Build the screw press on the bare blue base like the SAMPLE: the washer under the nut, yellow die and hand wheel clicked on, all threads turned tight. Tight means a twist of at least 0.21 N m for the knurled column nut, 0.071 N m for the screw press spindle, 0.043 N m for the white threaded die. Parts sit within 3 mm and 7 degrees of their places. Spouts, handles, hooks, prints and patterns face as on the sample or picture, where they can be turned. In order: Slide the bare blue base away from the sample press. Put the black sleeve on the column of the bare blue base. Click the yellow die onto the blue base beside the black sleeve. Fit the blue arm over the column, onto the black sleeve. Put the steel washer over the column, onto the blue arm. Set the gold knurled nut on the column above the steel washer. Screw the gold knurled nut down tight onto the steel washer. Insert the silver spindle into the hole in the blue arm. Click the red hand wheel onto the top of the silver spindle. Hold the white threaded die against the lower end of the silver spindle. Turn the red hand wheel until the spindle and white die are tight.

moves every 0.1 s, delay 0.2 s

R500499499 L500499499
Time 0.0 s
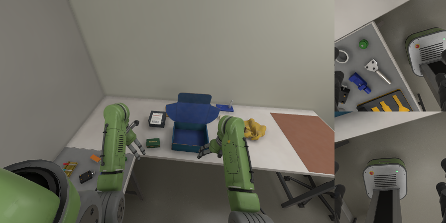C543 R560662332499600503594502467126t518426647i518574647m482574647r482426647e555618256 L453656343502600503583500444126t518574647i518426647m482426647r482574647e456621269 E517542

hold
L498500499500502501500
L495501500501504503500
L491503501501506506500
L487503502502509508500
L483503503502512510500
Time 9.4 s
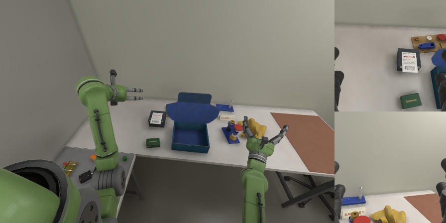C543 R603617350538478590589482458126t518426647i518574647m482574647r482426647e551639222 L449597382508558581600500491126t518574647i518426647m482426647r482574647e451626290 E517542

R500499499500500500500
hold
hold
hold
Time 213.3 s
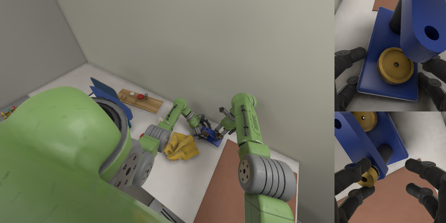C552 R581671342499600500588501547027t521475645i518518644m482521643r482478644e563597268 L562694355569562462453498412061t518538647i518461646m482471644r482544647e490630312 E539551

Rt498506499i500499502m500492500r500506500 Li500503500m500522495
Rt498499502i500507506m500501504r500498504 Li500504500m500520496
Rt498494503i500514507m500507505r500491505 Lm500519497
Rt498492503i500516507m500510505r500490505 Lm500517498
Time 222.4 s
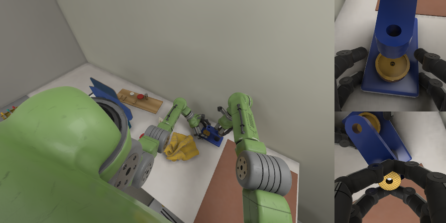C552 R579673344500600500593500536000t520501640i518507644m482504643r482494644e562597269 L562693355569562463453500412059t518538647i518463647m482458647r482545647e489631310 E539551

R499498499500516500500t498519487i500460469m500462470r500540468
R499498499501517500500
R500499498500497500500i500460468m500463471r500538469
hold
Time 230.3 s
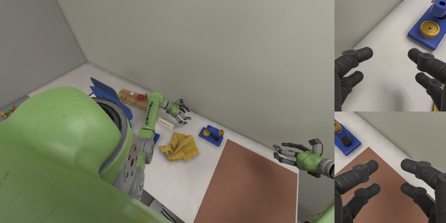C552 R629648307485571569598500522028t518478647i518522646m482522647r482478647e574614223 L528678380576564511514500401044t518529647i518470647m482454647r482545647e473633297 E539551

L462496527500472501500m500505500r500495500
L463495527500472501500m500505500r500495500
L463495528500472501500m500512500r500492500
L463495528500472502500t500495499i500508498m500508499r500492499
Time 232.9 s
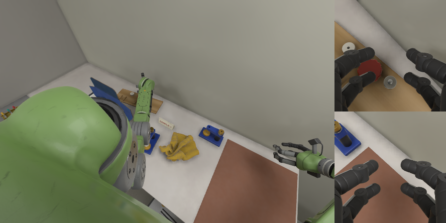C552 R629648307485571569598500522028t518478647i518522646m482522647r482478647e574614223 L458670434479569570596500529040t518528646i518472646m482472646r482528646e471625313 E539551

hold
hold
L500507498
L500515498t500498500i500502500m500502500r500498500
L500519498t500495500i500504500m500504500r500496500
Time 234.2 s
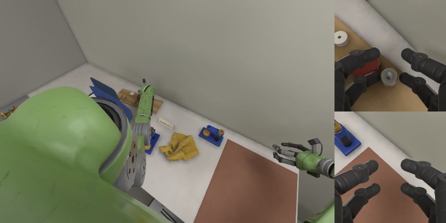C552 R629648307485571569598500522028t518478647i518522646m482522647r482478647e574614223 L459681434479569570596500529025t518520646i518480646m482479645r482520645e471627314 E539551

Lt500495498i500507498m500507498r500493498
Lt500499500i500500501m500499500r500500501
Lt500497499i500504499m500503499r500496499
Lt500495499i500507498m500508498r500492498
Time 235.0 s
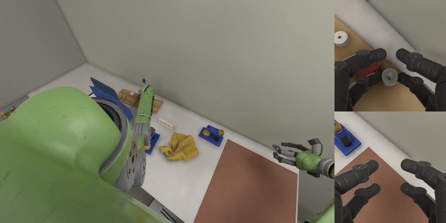C552 R629648307485571569598500522028t518478647i518522646m482522647r482478647e574614223 L459681434479569570596500529008t518513644i518489643m482482645r482518646e471627314 E539551

hold
Lm500511497r500490497
hold
hold
hold
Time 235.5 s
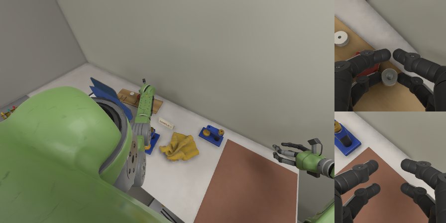C552 R629648307485571569598500522028t518478647i518522646m482522647r482478647e574614223 L459681434479569570596500529002t518510643i518493642m482482646r482517645e471627314 E539551

hold
L500490499
L500480499
L502472498
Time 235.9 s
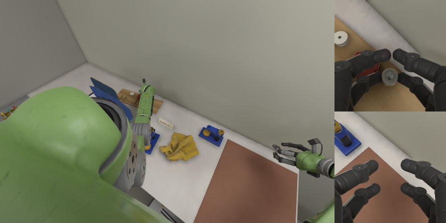C552 R629648307485571569598500522028t518478647i518522646m482522647r482478647e574614223 L459680434479569570596500529001t518510643i518493642m482483646r482517646e471627314 E539551

L507470494500501500500
L521475485500505500500
R500500499 L534485474500510500500
L542492469500513500500
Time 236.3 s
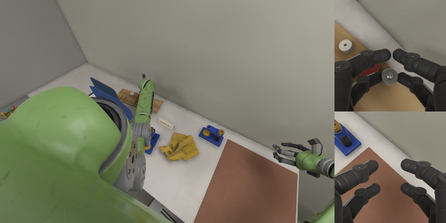C552 R629648307485571569598500522028t518478647i518522646m482522647r482478647e574614223 L463669431481569570597500526001t518510643i518493642m482483646r482517646e472626310 E539551

L544494469500513500500
L544495469500513500500
L544495469500513500500
L544495469500513499500
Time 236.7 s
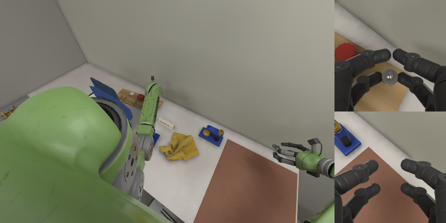C552 R629648308485571569598500522028t518478647i518522646m482522647r482478647e574614223 L481666419494568573600500507001t518510643i518493642m482483646r482517646e474629297 E539551

L544495469499513499500
L544495469499513500500
L544495469500513500500
L544495469500513500500
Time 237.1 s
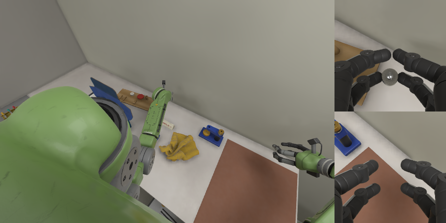C552 R629648308485571569598500522028t518478647i518522646m482522647r482478647e574614223 L501664406508569572599500489001t518510643i518493642m482483646r482517646e475630287 E539551

L544495470500513499500
L544495470500513499500
L544495469500513500500
L544495469499513500500
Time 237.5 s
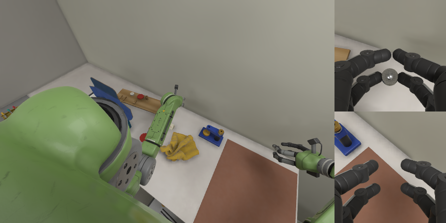C552 R629648308485571569598500522028t518478647i518522646m482522647r482478647e574614223 L520662394521568570596500471001t518510643i518493642m482483646r482517646e476630280 E539551

L544495470499513499500
L543495470500513499500
L543494470500513500500
L543495470500513500500
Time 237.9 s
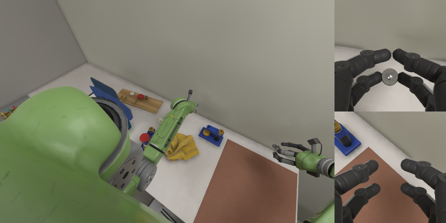C552 R629648308485571569598500522028t518478647i518522646m482522647r482478647e574614223 L540660381534569564588500453001t518510643i518493642m482483646r482517646e476630277 E539551

L543495471500513499500
R499499499 L540495472499512499500
L534495476499511500500
L525496482500508500500
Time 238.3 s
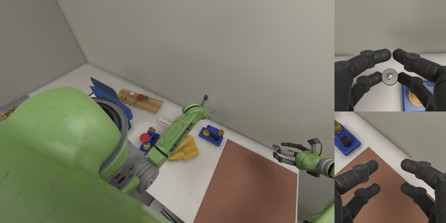C552 R629648308485571569598500522028t518478647i518522646m482522647r482478647e574614223 L558658369545569557579500438001t518510643i518493642m482483646r482517646e479629277 E539551

L516498488500505499500
L507499494
hold
hold
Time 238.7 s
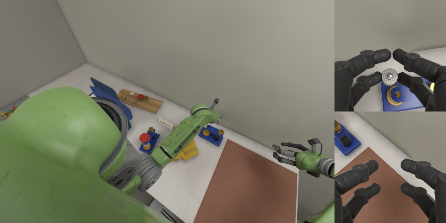C552 R629648308485571569598500522028t518478647i518522646m482522647r482478647e574614223 L567657363549569553573500432001t518510643i518493642m482483646r482517646e480629278 E539551

hold
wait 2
L498499500
hold
hold
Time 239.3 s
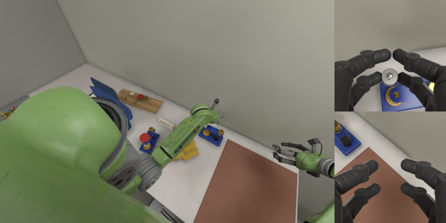C552 R629648308485571569598500522028t518478647i518522646m482522647r482478647e574614223 L567657363550569553573500432001t518510643i518493642m482483646r482517646e480629278 E539551

hold
L498500492
L497501485
L496503483
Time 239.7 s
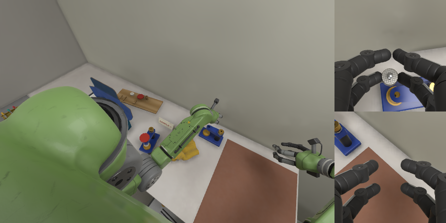C552 R629648307485571569598500522028t518478647i518522646m482522647r482478647e574614223 L566657362550569553573500432001t518510643i518493642m482483646r482517646e480629277 E539551

L497504486
L498507492
L499508496
L499508499
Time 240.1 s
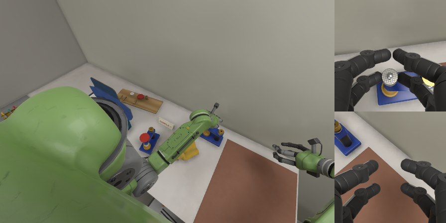C552 R629648308485571569598500522028t518478647i518522646m482522647r482478647e574614223 L565659357550569553573500432001t518510643i518493642m482483646r482517646e477630274 E539551

L499506500
L499503500
hold
hold
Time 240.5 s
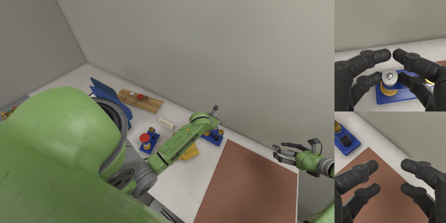C552 R629648308485571569598500522028t518478647i518522646m482522647r482478647e574614223 L565662357550569553573500432001t518510643i518493642m482483646r482517646e476630273 E539551

hold
L499503499
L499507499
L499509499
L499509500
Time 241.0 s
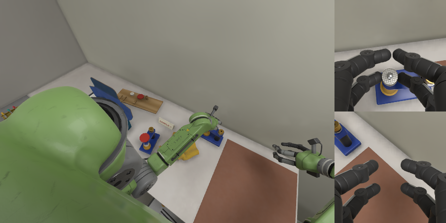C552 R629648308485571569598500522028t518478647i518522646m482522647r482478647e574614223 L565664357549569553573500432001t518510643i518493642m482483646r482517646e476631273 E539551

L499508499
L499505499m500510496
Lt500504501i500496502m500506498r500494498
Lt500510503i500488504m500498500r500502500
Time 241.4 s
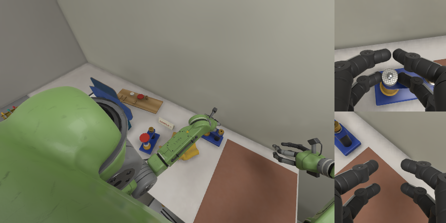C552 R629648308485571569598500522028t518478647i518522646m482522647r482478647e574614223 L565667357550569553573500432001t518510643i518493642m482483646r482517646e476632273 E539551

L499499500t500514503i500483504m500493501r500507501
Lt500511502i500486503m500492501r500508501
hold
L499498499m500497500r500503500
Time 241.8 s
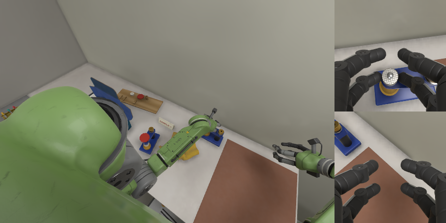C552 R629648308485571569598500522028t518478647i518522646m482522647r482478647e574614223 L565667357550569553573500432025t518521646i518481646m482479646r482521646e476632273 E539551

L499490499
L498481499t500503500i500497500m500498500r500502500
L495473502500499500500t500508500i500491500m500492500r500508500
L489472507500497500500t500513500i500486500m500487500r500513500
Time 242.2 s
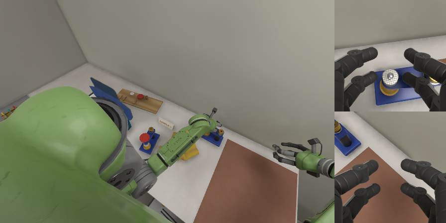C552 R629648308485571569598500522028t518478647i518522646m482522647r482478647e574614223 L565665357550569553573500432034t518525647i518476647m482475646r482526646e476631273 E539551

L475483517500493500500t500516500i500483500m500483500r500516500
L462499525500488500500r500512500
L455507529500486500500
L454508530501485500500
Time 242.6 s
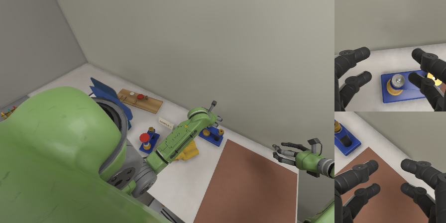C552 R629648308485571569598500522028t518478647i518522646m482522647r482478647e574614223 L558657362546569557578500437063t518540647i518461647m482461647r482539647e475629273 E539551

L454509530501485500500
L455509530501485500500r500501500
L455508530501485500500
L455508530501485500500
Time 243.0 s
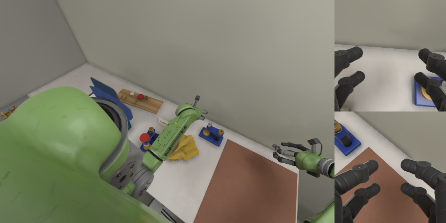C552 R629648308485571569598500522028t518478647i518522646m482522647r482478647e574614223 L538660375533568565589500455071t518544647i518456647m482456647r482543647e473630272 E539551

L455509530501485500500
L455508530501486500500
L455508530501486501500
L455508530501485501500
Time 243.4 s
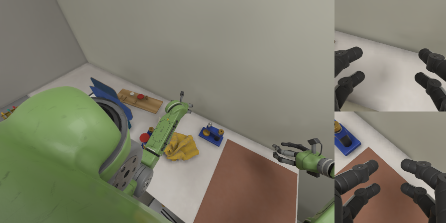C552 R629648308485571569598500522028t518478647i518522646m482522647r482478647e574614223 L519664388519568571597499475072t518544647i518456647m482456647r482544647e473631275 E539551

L455508530501485500500
L455508530501485500500
L456508531501485500500
L456508531501485501500
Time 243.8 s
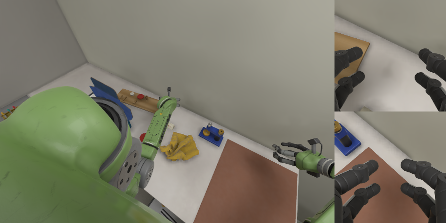C552 R629648308485571569598500522028t518478647i518522646m482522647r482478647e574614223 L499668401503567574600499496072t518544647i518456647m482456647r482544647e474632283 E539551

L455508530501486501500
L455508530501486500500
L456508530500485500500
L456507531500485501500
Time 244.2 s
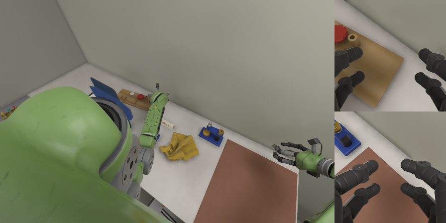C552 R629648307485571569598500522028t518478647i518522646m482522647r482478647e574614223 L479672414487567573599500517072t518544647i518456647m482456647r482544647e474631294 E539551

L456507531501486501500
L457507530501486500500
L460506528501487500500
L464505525501488501500
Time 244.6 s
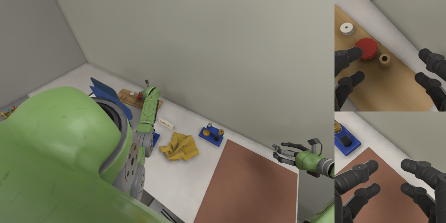C552 R629648307485571569598500522028t518478647i518522646m482522647r482478647e574614223 L460676428472567569593500538072t518544647i518456647m482456647r482544647e472628309 E539551

L474504518501491501500
L484502511501494500500
L493500504
L498498500
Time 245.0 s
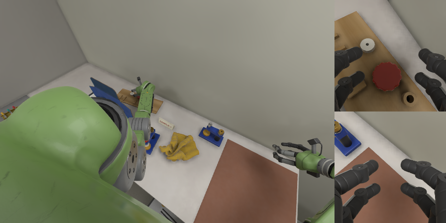C552 R629648307485571569598500522028t518478647i518522646m482522647r482478647e574614222 L446679437461566564586500552072t518544647i518456647m482456647r482544647e470623321 E539551

hold
hold
hold
hold
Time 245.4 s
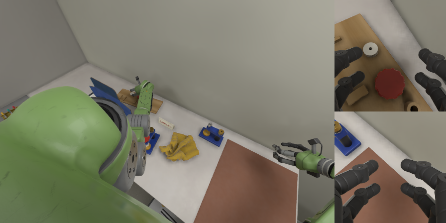C552 R629648307485571569598500522028t518478647i518522646m482522647r482478647e574614223 L444679438460566564585500553072t518544647i518456647m482456647r482544647e470623322 E539551

L501499499
L502499499
hold
hold
hold
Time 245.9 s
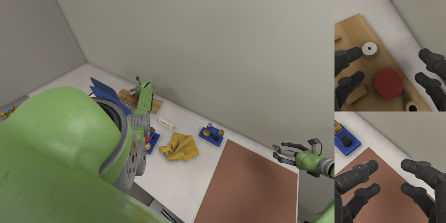C552 R629648307485571569598500522028t518478647i518522646m482522647r482478647e574614223 L445679438460566564585500553072t518544647i518456647m482456647r482544647e470623322 E539551

L500506498
L500514498t500497500i500502500m500503500r500497500
L500519499t500498500
L500518499500500500500t500494499i500508499m500509499r500491499
L500516498t500497500i500504500m500503500r500497500
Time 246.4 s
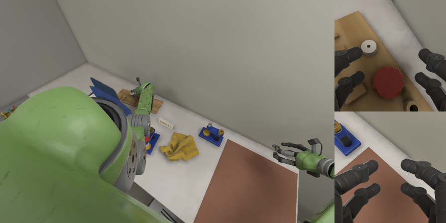C552 R629648307485571569598500522028t518478647i518522646m482522647r482478647e574614223 L445683438460566564585500553070t518543647i518457647m482457647r482543647e470624323 E539551

L500512498t500496500i500505500m500505500r500495500
L500506498t500500501i500499500m500499500r500501500
Li500499500m500499500r500501500
Lt500501500
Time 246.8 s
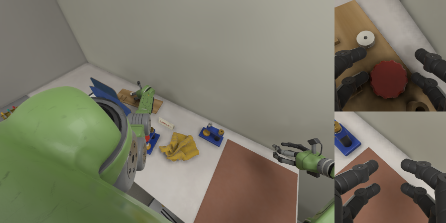C552 R629648307485571569598500522028t518478647i518522646m482522647r482478647e574614223 L445690438460566564585500553060t518538646i518462647m482463646r482537646e470624324 E539551

Lt500497500i500503500m500503500r500497500
L500499499i500504500m500504500r500496500
Lt500493499i500510499m500510499r500490499
Lt500499500i500501500m500501500r500499500
Lt500499500i500499500
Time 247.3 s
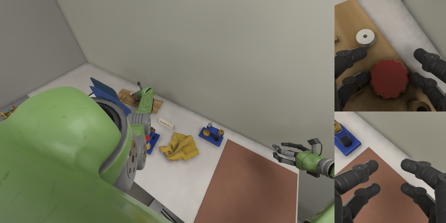C552 R629648307485571569598500522028t518478647i518522646m482522647r482478647e574614223 L445690438460566564585500553056t518536647i518464647m482464646r482535646e470624324 E539551

Lt500501500i500497500
Li500501500
Lt500496499i500507499m500506499r500494499
Lt500492498i500512498m500511498r500489498
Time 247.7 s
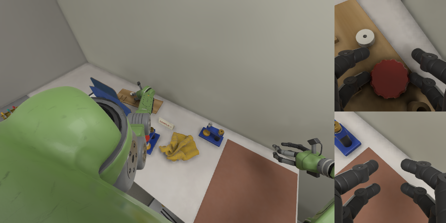C552 R629648307485571569598500522028t518478647i518522646m482522647r482478647e574614223 L445690438460566564585500553053t518535646i518465646m482464646r482535646e470624324 E539551

Lt500490499i500514498m500514498r500486498
Lt500502501i500496501m500502501r500499501
Li500492502
Lt500506501
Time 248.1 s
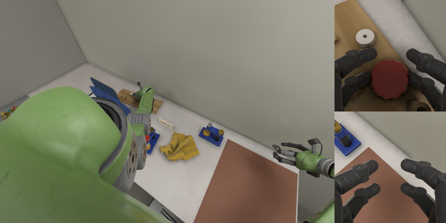C552 R629648307485571569598500522028t518478647i518522646m482522647r482478647e574614223 L445690438460566564585500553034t518527645i518476645m482466646r482534646e470624324 E539551

Lr500498500
Lm500503500r500497500
L500498499
L500490499m500504500r500496500
L501479498m500504499r500496499
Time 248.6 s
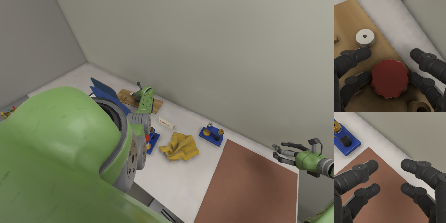C552 R629648307485571569598500522028t518478647i518522646m482522647r482478647e574614223 L445690438460566564585500553049t518533646i518468647m482466647r482534647e470624324 E539551

L507467494500502500500
L516463489500504500500m500504499r500495499
L529470481500509500500m500505499
L541480474500514500500r500495499
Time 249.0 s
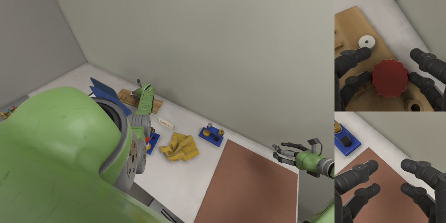C552 R629648307485571568598500522028t518478647i518522646m482522647r482478647e574614222 L447681436462566564586500551049t518533646i518468647m482466647r482534647e471624318 E539551

L546488470500516500500
L547490470500516500500m500505499
L548491471500515500500r500494499
L548491471500515500500m500506499
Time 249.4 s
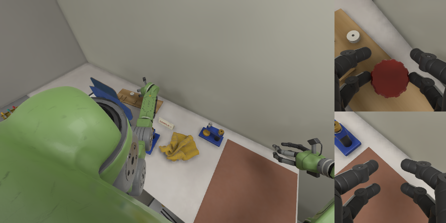C552 R629648307485571569598500522028t518478647i518522646m482522647r482478647e574614223 L465673426475566571594500533049t518533646i518468647m482466647r482534647e474629303 E539551

L548492471500516500500
L547492471500516500500
L547491471500516500500r500493499
L548491470500516500500
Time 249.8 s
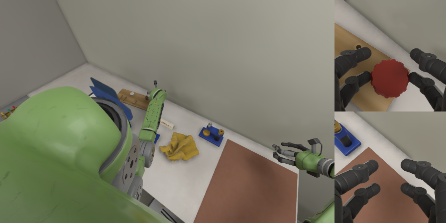C552 R629648307485571569598500522028t518478647i518522646m482522647r482478647e574614223 L485669414491566574599500512049t518533646i518468647m482466647r482534647e475631291 E539551

L548492470500516499500m500507499
L548492471500516499500
L548491472500516499500r500493499
L548492471500516500500r500492499
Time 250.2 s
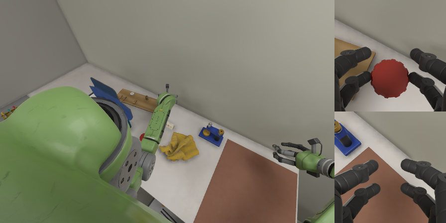C552 R629648308485571569598500522028t518478647i518522646m482522647r482478647e574614223 L506666402508566575599500489049t518533646i518468647m482466647r482534647e475631282 E539551

L547492471500516500500
L547492471500516500500m500508499r500492498
L548491471500516499500
L548491471500516499500
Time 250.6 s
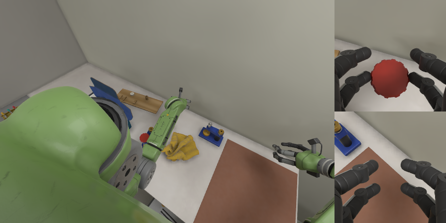C552 R629648308485571569598500522028t518478647i518522646m482522647r482478647e574614223 L527662391525566571594501467049t518533646i518468647m482466647r482534647e476631278 E539551

L548492471499516499500
L547492472499516500500m500509499r500492499
L543492474500515500500
L538492477500513499500r500491499
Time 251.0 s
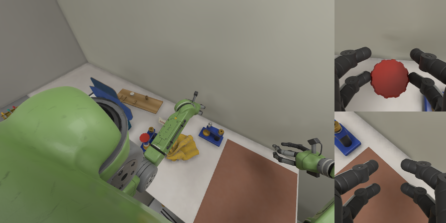C552 R629648308485571569598500522028t518478647i518522646m482522647r482478647e574614223 L548659379540566563584500446049t518533646i518468647m482466647r482533646e478630278 E539551

L529494482500510499500
L518496488500506500500m500509498
L508498494499503500500
L502499498
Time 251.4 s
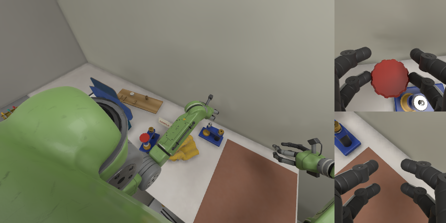C552 R629648308485571569598500522028t518478647i518522646m482522647r482478647e574614223 L563656370550566556574501433049t518533646i518468647m482466647r482534647e480629279 E539551

Lm500509498
Lr500490498
Lm500510498
hold
